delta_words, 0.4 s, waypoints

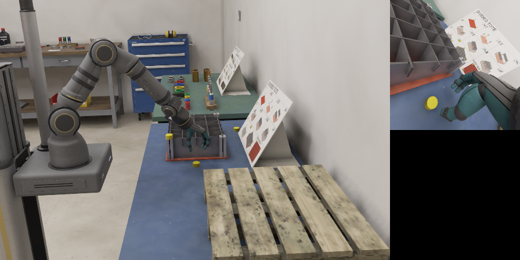R -10 581 1503, -1 100 0, 90 1 43, 45, tips 13 10 104, 20 68 105, 5 68 105. Base. Camera 1444, -1 32 95, 100 3 0

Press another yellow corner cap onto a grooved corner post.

R left 6 down 70 away 10 tipaway 0 open 1t500499500i500500500m500500500 B500500500
